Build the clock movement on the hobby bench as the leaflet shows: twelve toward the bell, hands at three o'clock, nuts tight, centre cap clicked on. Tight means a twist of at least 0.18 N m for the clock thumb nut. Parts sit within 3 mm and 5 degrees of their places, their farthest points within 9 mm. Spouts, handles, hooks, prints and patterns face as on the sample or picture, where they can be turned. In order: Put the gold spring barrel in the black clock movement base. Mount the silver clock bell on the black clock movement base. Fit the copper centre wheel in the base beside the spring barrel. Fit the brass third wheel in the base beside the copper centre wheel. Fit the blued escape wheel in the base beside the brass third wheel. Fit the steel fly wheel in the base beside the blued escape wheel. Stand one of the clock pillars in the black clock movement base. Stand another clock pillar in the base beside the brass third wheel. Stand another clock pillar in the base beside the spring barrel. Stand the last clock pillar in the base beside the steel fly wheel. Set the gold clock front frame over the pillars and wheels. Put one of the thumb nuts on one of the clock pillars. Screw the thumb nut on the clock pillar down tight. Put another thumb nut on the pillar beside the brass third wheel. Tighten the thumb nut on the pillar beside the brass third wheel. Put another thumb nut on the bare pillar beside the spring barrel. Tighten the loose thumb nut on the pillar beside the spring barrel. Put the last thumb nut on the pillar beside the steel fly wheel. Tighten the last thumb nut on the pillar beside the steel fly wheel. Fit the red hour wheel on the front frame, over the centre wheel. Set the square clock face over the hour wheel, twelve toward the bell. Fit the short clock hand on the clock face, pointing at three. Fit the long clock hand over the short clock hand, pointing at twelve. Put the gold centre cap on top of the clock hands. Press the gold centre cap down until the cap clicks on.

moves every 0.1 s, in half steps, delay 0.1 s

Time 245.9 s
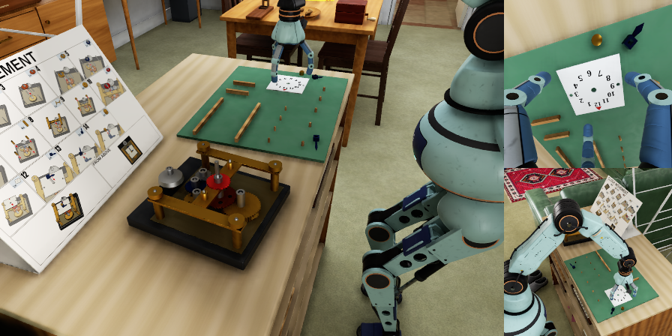C538 R527614518500600500545500411121t500432647i559534646m441534647e577491481

hold
hold
hold
R501510499
R503520497499502499500
R501526499
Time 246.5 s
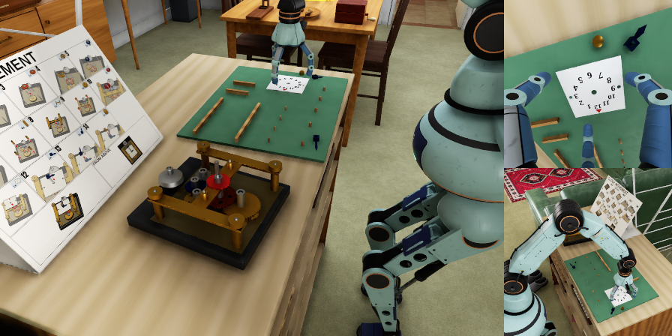C538 R528616518501600500545499411121t500432647i559534646m441534647e576492482

R500524500
R500520500
R501514501
R493506510
R484502521500502500500
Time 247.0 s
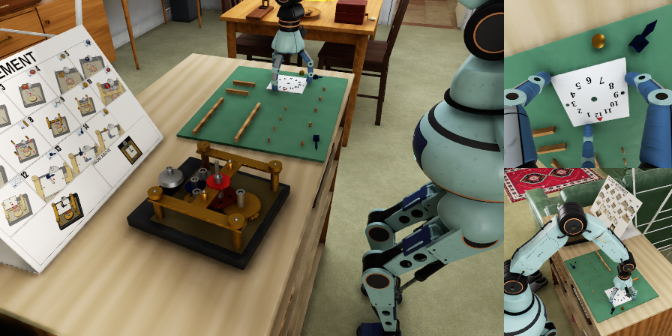C538 R527621519501600500545499411122t500431646i559535646m441535647e574495483

R478504526500504500500
R474502528500506500500
R469502532500508500500i500499501
R465502536500510500500m500498500
R459502541500514500500t500501500i499499501
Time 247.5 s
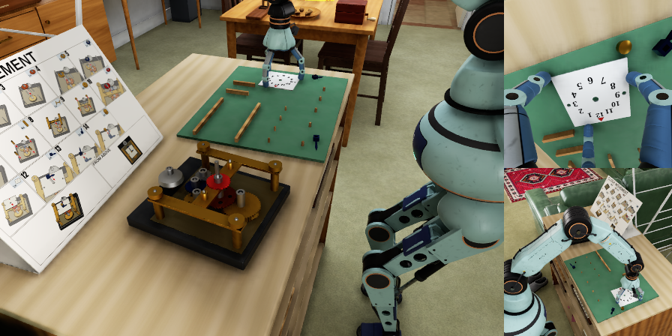C538 R521621525501600499540499409123t500431646i560535646m441535646e571499486

R455502546501516501500i498498501
R455502546501516501500
R455502546501516501500
R455502546501518501500i497497501m499499500
R455502546501516501500
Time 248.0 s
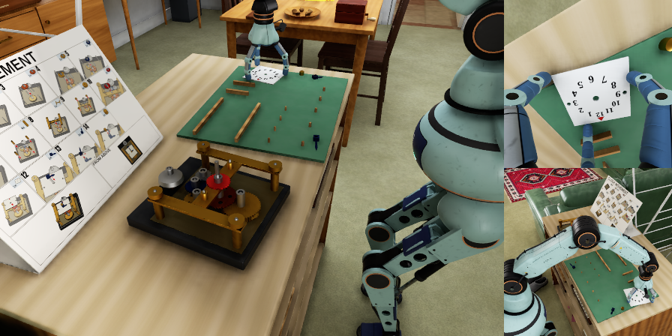C538 R508621538501600499525499403122t500432646i561535647m441534646e565512494

R455502546501514501500
R455502543501514501500i496497500
R459502539501510501500m500501500
R467502532m501501500
R478502523500502503500
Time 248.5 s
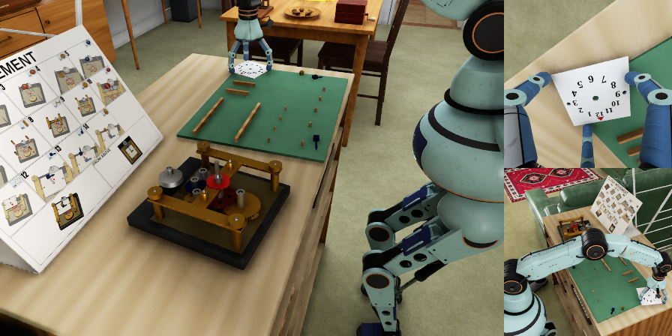C538 R497621549501600500515499401121t500432646i559534646m440534646e560526499

R488502514i497499501
R493502507501502501500
hold
Ri497498501
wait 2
R494502506
